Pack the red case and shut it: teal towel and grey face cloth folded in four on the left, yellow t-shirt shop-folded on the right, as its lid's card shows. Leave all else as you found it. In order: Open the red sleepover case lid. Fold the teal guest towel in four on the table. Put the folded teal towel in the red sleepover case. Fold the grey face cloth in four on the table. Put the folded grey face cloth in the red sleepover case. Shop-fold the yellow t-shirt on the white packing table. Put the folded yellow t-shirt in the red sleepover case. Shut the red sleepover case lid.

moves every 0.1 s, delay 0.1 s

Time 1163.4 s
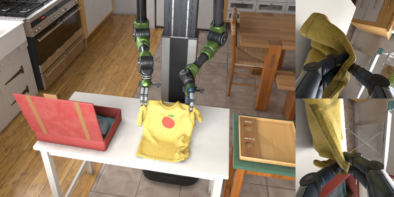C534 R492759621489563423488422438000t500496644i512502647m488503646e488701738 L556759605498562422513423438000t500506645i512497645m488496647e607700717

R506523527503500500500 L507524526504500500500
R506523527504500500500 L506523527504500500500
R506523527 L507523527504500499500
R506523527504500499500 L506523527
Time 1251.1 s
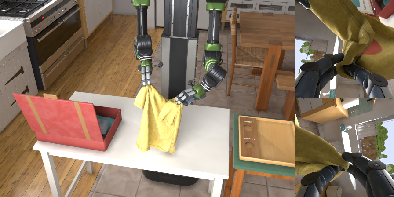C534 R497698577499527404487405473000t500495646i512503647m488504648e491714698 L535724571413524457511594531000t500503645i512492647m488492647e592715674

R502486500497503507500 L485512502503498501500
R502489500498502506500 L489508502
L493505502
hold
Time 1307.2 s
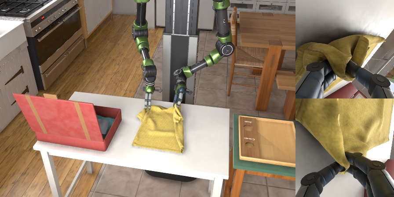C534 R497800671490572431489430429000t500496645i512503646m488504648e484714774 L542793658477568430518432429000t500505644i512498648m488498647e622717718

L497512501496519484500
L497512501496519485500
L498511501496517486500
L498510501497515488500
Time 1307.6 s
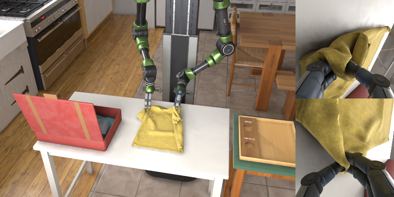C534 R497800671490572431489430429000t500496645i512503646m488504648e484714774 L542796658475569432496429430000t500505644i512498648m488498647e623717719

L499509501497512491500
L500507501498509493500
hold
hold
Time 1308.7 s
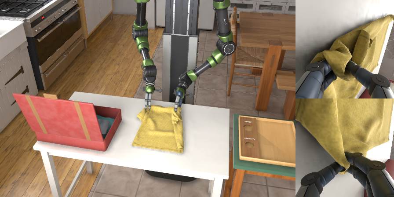C534 R497800671490572431489430429000t500496645i512503646m488504648e484714774 L541799659474569433479428434000t500505644i512497648m488497647e624717720

L500497501t500515501i500482499m500485499
L500497501t500518502i500482499m500481500
L500497501t500517503i500484500m500482501
Lt500507501i500493500m500492501
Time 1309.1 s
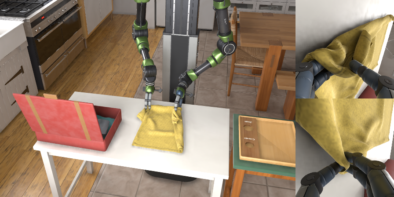C534 R497800671490572431489430429000t500496645i512503646m488504648e484714774 L541798659474569433478428434024t500521645i512480646m488480646e624716720

L500498501t500501501i500498501m500498501
L500499501t500498500m500501500
Lt500492498i500505499m500506499
Lt500487495i500510497m500510497
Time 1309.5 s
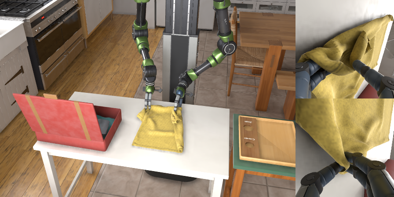C534 R497800671490572431489430429000t500496645i512503646m488504648e484714774 L541798659474569433478428434027t500522646i512478647m488478647e625716720

Lt500491497i500508498m500508498
Lt500497499i500504499m500503499
Lt500502502i500500501m500500501
Lm500499501
Lt500503502i500498501m500498501
Lm500499501
hold
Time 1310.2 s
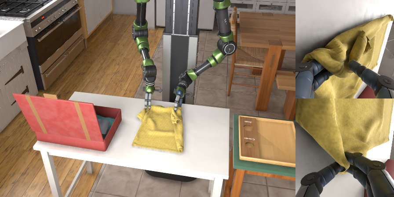C534 R497800671490572431489430429000t500496645i512503646m488504648e484714774 L541798659474569433478428434014t500516645i512484646m488484646e625716720

hold
L501500503
L501499506
L503498511
L504497514t500501501m500499500
L506496518i500499501
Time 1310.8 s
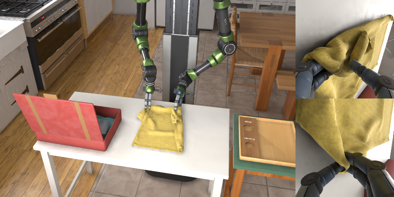C534 R497800671490572431489430429000t500496645i512503646m488504648e484714774 L542798660474569433478428434014t500516645i512484646m488484646e625716720

L507495520
L508494522501500500500t500504500i500496501m500497500
L509492522502500500500t500506500i500496500m500495500
L510491521504499500500t500505500i500496500m500496500
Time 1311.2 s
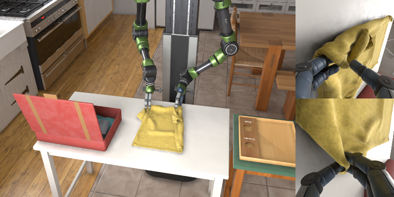C534 R497800671490572431489430429000t500496645i512503646m488504648e484714774 L543796666474569433479428434017t500517646i512483647m488483646e628715716

L511489520505498500500
L513487517506497500500
L514485514507496500500
L515483509508496500500
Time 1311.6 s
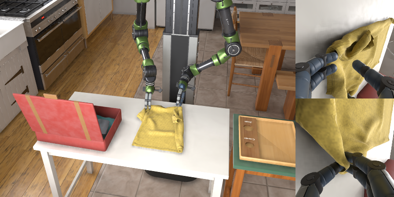C534 R497800671490572431489430429000t500496645i512503646m488504648e484714774 L547793672474572436480431431026t500522646i512479647m488479646e633714710

L515481505508496500500
L516481502508497500500
L517481500507497500500
L516482499507497501500
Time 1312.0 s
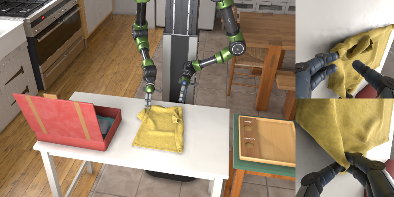C534 R497800671490572431489430429000t500496645i512503646m488504648e484714774 L551788675477577441483437424026t500522646i512479647m488479646e639711708

L515484499506497500500
L512487499
L508490499503498500500
L505494499
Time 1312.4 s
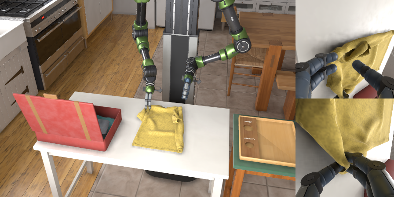C534 R497800671490572431489430429000t500496645i512503646m488504648e484714774 L556783674478581446485442420026t500522646i512479647m488479646e646707710

hold
hold
hold
R500499500500499502500 L501499499501499501500
R500498500500497504500 L502498497501498501500
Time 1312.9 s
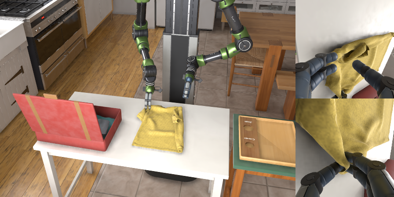C534 R497800671490572431489430429000t500496645i512503646m488504648e484714774 L557782674479582447486443419026t500522646i512479647m488479646e647706710

R500496500500494507500 L504498495502496501500
R500495500500491509500 L505497493502494502500
R500493500500488513500 L506496490503492502500
R500492500501486515500 L507495488503490503500
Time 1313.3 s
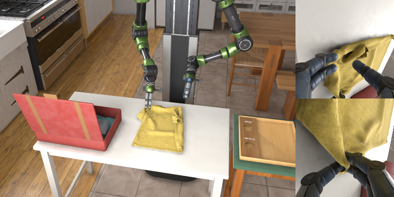C534 R497799671489571431497430429000t500496645i512503646m488504648e483714774 L558781673480583447489445417026t500522646i512479647m488479646e648706713

R501491499501485518500 L508494486504489503500
R501490499501484518500 L508495486504488503500
R501490499501484519500 L507495485505488504500
R501490499501484519500 L506495485505487504500
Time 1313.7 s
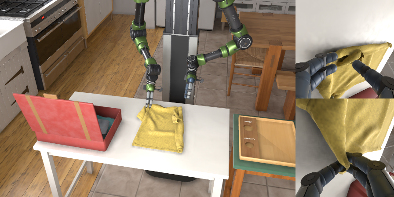C534 R497797670488570430519432429000t500496645i512503646m488504648e480714772 L561780669483584449500448415026t500522646i512479647m488479646e648706720

R502490499501484519500 L506495485505487504500
R502490499501483519500 L505495485505487504500
R502490499501483519500 L504496485505487504500
R502490499501483519500 L502496484505487504500
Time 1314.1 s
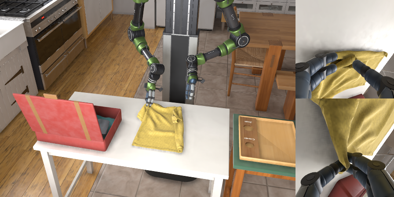C534 R498794670487568428547440435000t500496645i512503646m488504648e476714770 L563778664486586452516454413026t500522646i512479647m488479646e644707730

R503489499501483519500 L501497484505486503500
R504489499502484520500 L500497484505486503500
R506488498502484520500 L500497484505486504500
R507488498502484520500 L500498485505486504500
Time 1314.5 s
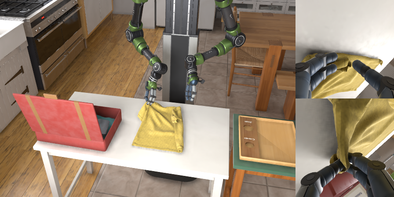C534 R498791670486567427566451443000t500496645i512503646m488504648e474715768 L563778660489588454528459413026t500522646i512479647m488479646e639709733

R508488498502484519500 L499498484505486504500
R508489498502484519500 L499498485505486504500
R509489497503484519500 L499498485505486504500
R510489497503484520500 L499498485505486504500
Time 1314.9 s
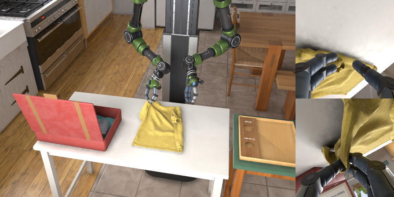C534 R501787669485565426585470456000t500496645i512503646m488504648e472715764 L563777654492591458544466417026t500522646i512479647m488479646e631712735

R511489497503484520500 L498498485505486504500
R511490498503484520500 L499498486505486503500
R511492498503484519500 L498498486505487503500
R511493497503484519500 L498499487505487503500
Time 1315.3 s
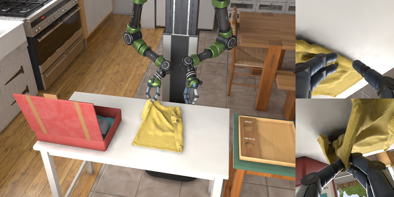C534 R503784668484565425594487469000t500496645i512503646m488504648e471716761 L563777650494592462555471422026t500522646i512479647m488479646e625714735

R511495497503484519500 L498499488505487504500
R511496497503483519500 L498499489505488504500
R511498498504483519500 L498499490505488504500
R510499499504483519500 L497499491505488503500
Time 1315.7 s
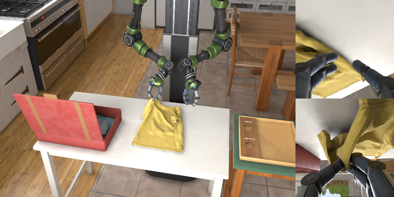C534 R507782667484564425599507486000t500496645i512503646m488504648e472717758 L562777646495594466567478429026t500522646i512479647m488479646e619716732

R510501499504483519500 L496500491505487503500
R510501498504484519500 L495500492505487503500
R511502498504484519500 L495501492505487504500
R511503498504483518500 L494501492505487504500
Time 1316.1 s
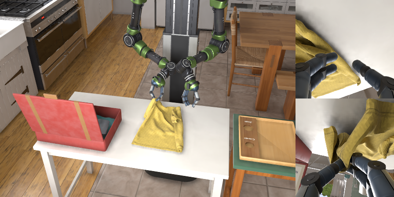C534 R510782666485565425596527504000t500496645i512503646m488504648e472717756 L561777644496595470576484437026t500522646i512479647m488479646e614718729

R511504498504483518500 L494501493505488504500
R510504498504483518500 L493500493505488503500
R510504498504483518500 L494501495504489503500
R510505498504483518500 L494500495504489503500
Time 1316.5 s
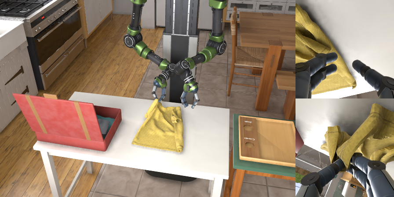C534 R513784665485565425586546523000t500496645i512503646m488504648e472717754 L559777641495597475585491448026t500522646i512479647m488479646e607719724

R510506499504483518500 L495501496504491502500
R510506499504482518500 L495501496503492502500
R510506499505482518500 L496500497503493502500
R510507498505482518500 L497500498
